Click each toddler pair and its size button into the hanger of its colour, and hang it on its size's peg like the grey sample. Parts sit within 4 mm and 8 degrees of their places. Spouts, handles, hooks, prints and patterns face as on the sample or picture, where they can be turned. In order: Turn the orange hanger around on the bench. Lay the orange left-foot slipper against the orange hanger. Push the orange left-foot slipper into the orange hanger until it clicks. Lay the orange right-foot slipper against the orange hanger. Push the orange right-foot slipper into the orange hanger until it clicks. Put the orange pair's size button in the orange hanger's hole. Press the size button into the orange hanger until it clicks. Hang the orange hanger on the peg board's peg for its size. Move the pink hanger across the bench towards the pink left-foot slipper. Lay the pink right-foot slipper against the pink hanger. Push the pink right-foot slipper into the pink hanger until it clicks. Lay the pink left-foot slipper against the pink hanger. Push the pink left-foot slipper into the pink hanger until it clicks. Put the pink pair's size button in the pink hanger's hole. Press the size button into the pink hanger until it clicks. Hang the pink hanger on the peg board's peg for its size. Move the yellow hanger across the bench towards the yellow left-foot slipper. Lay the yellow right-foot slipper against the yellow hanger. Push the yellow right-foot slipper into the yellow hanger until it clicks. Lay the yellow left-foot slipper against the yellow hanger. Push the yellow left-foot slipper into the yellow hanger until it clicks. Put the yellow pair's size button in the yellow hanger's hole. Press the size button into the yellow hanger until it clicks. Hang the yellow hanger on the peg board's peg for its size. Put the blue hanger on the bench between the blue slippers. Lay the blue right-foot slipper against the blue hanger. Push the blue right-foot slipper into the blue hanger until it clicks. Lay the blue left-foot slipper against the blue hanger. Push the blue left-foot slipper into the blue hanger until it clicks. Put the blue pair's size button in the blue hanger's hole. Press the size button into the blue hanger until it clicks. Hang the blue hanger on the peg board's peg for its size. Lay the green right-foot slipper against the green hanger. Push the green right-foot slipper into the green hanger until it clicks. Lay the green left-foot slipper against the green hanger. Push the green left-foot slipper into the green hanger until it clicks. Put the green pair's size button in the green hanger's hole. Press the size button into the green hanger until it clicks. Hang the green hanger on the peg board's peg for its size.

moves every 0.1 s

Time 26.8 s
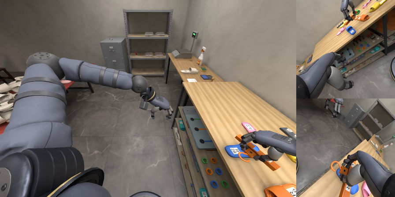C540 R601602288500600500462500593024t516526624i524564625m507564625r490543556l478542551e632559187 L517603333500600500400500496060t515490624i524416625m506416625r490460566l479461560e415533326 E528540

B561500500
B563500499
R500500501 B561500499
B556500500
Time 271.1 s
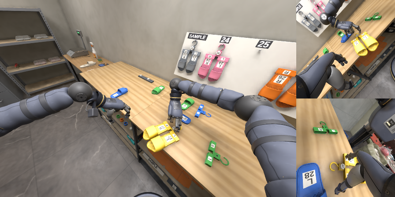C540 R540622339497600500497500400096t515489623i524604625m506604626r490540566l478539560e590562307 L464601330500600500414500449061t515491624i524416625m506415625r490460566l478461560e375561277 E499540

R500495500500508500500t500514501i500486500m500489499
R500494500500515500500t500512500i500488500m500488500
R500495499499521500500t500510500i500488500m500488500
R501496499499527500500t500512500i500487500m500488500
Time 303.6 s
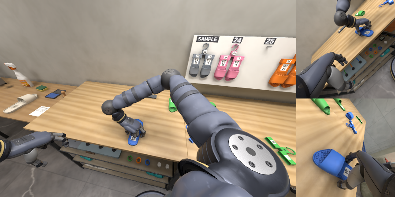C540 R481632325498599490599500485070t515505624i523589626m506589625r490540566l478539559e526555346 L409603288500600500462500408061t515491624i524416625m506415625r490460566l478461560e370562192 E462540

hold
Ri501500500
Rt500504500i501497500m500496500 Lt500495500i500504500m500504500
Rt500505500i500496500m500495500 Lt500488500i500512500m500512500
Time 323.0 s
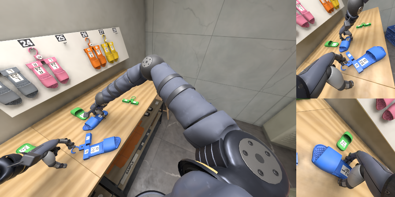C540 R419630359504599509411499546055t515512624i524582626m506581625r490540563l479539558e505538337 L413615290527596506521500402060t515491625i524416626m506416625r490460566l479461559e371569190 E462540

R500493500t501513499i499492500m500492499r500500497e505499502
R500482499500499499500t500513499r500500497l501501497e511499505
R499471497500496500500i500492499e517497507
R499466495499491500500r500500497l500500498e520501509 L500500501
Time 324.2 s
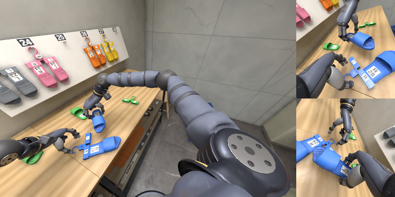C540 R425612344499600503417501444047t515516624i524578625m506577625r490542557l478541551e521555345 L409620305527596505519500402060t515491625i524416626m506416625r490460566l479461559e372573203 E462540

R508502482499461501500e481511495 L499500500
R507502483499461502500e479510493
R508504483499461502500
R508504483500461502500
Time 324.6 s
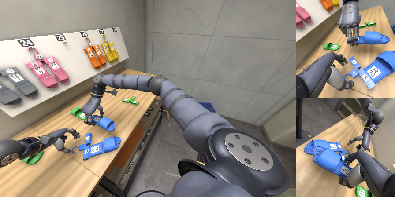C540 R428614336494600500463498407046t515516624i524577625m507576625r490542556l478541551e513560342 L409620305527596505519500402060t515491625i524416626m506416625r490460566l479461559e372573203 E462540

R509505482501461502500
R509505481501462502500e478501490
R508506481501466502500e483499491
R508506483501472502500e486497494
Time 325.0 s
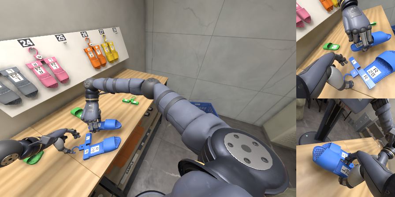C540 R431616328491600497515499401045t515517624i524577625m507576625r490542556l478541551e505562338 L409620305527596505519500402060t515491625i524416626m506416625r490460566l479461559e372573203 E462540

R507506487500479501500e491498495
R505504490500485501500e494499497
R503502494501492501500
R501500498500497500500
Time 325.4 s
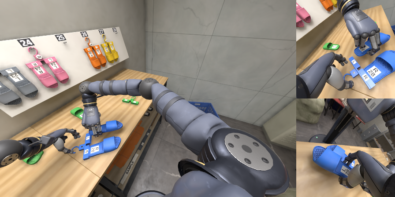C540 R433618324490599496534500406045t515517624i524577625m507576625r490542556l478541551e502561337 L409620305527596505519500402060t515491625i524416626m506416625r490460566l479461559e372573203 E462540

R500499500
hold
R500501500
R501508500501501499500 L502506500
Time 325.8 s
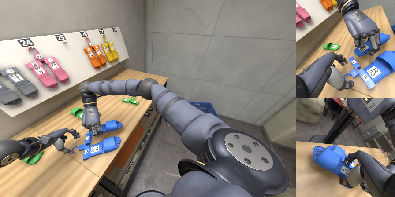C540 R433618324491599496534499406045t515517624i524577625m507576625r490542556l478541551e502561337 L409620306527596505519500402060t515491625i524416626m506416625r490460566l479461559e372573203 E462540

R501518499501501498500 L504513501
R500524498501501497500 L505518501
R499524497501501497500 L505519502
R498517497 L505516501
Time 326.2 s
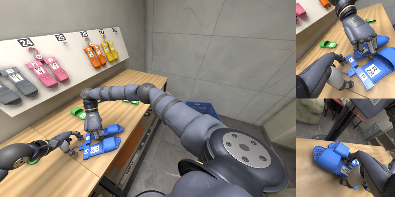C540 R433628323495600497533499405045t515517624i524577625m507576625r490542556l478541551e500566335 L411628306527596505519500402060t515491625i524416626m506416625r490460566l479461559e373576204 E462540

R497509496 L503511500
R496503496 L502505500
R494501497 L501502500
R493500497
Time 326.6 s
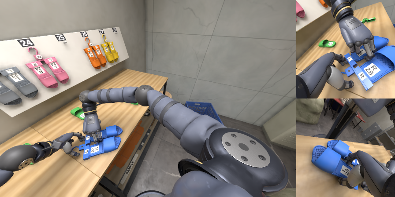C540 R431630322495600497533499405048t515515624i524577625m507577625r490542556l478541551e497568334 L411630306527596505519500402060t515491625i524416626m506416625r490460566l479461559e373578205 E462540

R493500497
R493500498
R493500498t502514499i499494500m499494500r500501499
R494500497
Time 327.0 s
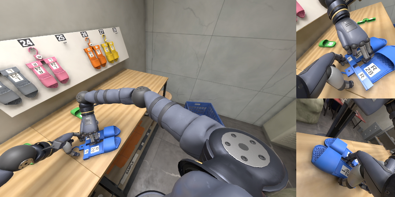C540 R428630321495600497533499405050t515513624i524578625m506578625r490542556l478541551e494568331 L411630306527596506519500402060t515491625i524416626m506416625r490460566l479461559e373578204 E462540

R494500497
R495500498 Lm500499501
hold
R499500500500500500500t499516498m500492498
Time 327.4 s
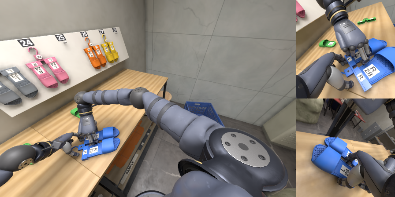C540 R426630320495600497533499406053t517512625i524580626m506579626r490543556l478541551e492568330 L411630306527596506520500402060t515491624i523416626m507416625r490460566l479461559e373578204 E462540

hold
Lm499499500
Rt498514498i499493499m500494498 Li502500499
R500500501t499506500i500497500m500497500
Rt500501500i499500500m500500501
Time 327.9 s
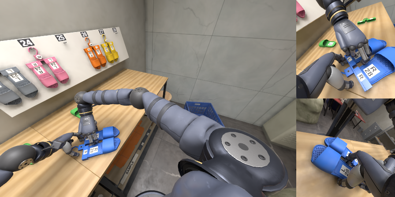C540 R427630321495600497533499406056t517510625i524582626m506580626r490543556l478541551e492568330 L411630306527596506520500402060t515491624i523416625m506416625r490460566l479461559e373578204 E462540

R500500501t500499500i500501500m500501500
R500499501t500498500i500502500m500503500
R500492501t500497500i500503500m500503500e500491502 Li501500501
R501483500m500503500 Li501500501
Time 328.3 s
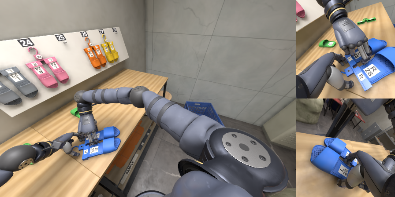C540 R427627321495600497533499406062t517507625i524585626m507583626r490543556l478541551e492567330 L411630306527596506519500402060t515491624i524415625m506416625r490460566l479461559e373578204 E462540

R503472501t500499500m500503500r500499501l500499501
R507466504t499501500m500502499r500499502
R520473511i500499500r500499505l500499504 Li499500500
R535486519500501501500t498501500r500499504e538492523
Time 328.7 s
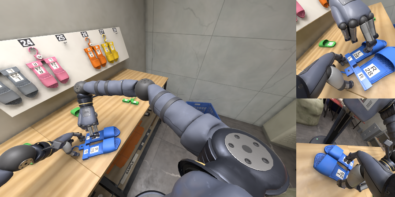C540 R431616323495600498533500406064t516507625i524586626m507586625r490542558l478540552e498561335 L412630306527596506519500402061t515491624i525415626m506415625r490460566l479461559e373578205 E462540

R543495524499501502500r500499507l501499506e547495524
R545499524499501502500t499501500e545497521
R544502523499500502500r500499504l501499504e544499517 Lm501499501
R541505522r500500502l500500502 Lm501499501e499498501
